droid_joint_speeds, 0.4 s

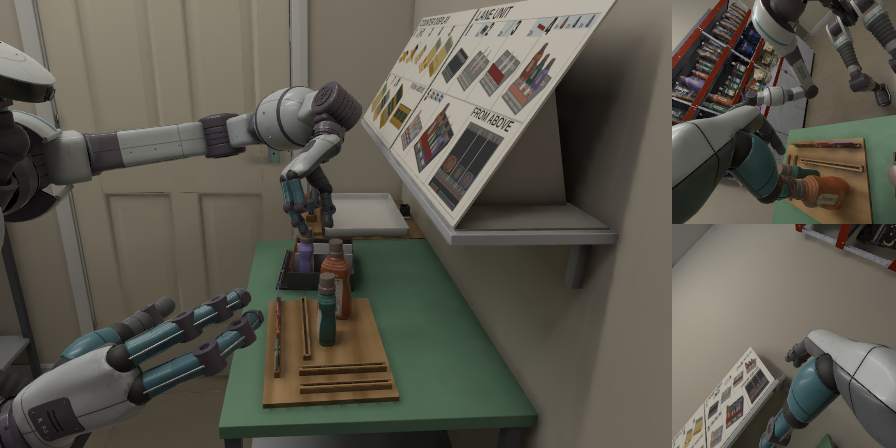R joints 39 19 55 132 -98 52 -132, 544 -509 291, 71 68 17, 60 -71 36, 119, tips 21 -14 152, 30 130 154, 6 130 155. L joints 128 28 -75 86 129 -81 -92, 729 -68 212, 19 -37 -91, 82 57 -6, 26, tips 22 -26 153, 22 -90 155, 9 -54 93. Torso joints 270. Camera 602 -949 548, 18 92 -36, 98 -18 2

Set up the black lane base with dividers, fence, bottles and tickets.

[0.00, 0.00, 0.00, 0.00, 0.00, 0.00, -0.01, 0.00, 0.000, 0.000, 0.000, 0.000, 0.000, 0.000, 0.000, 0.000, 0.000, 0.03, -0.32, -0.10, -0.15, -0.11, 0.22, 0.24, 0.78, 0.000, 0.000, 0.000, 0.000, 0.000, 0.000, 0.000, 0.000, 0.000, 0.002]
